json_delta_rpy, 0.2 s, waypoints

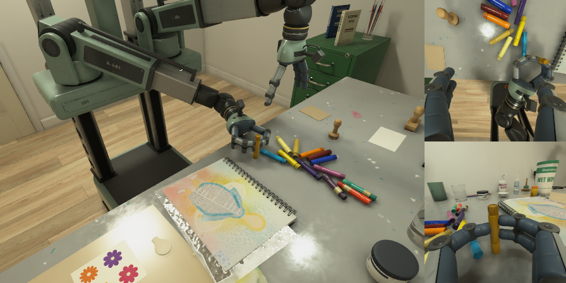R 660 77 798, 94 -35 -4, -35 -94 1, 8, tips 0 -14 128, 12 11 130, -12 11 130. L 637 208 911, 0 0 -100, 0 -100 0, 126, tips 0 75 145, 12 -74 147, -12 -74 147. Camera 1019 -376 1253, -62 50 -61, 65 76 -3

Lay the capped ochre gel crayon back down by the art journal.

{"right": {"position": {"x": -1.0, "y": 0.3, "z": -1.0}, "rotation": {"roll": -0.5, "pitch": -1.3, "yaw": 0.0}, "grip": 0.00, "thumb": {"thumb_x": 0.0, "thumb_y": 20.8, "thumb_z": -15.8}, "index": {"index_x": 0.0, "index_y": -19.9, "index_z": -13.9}, "middle": {"middle_x": 0.0, "middle_y": -19.8, "middle_z": -12.8}}, "left": {"position": {"x": 0.1, "y": 0.0, "z": -0.1}}}
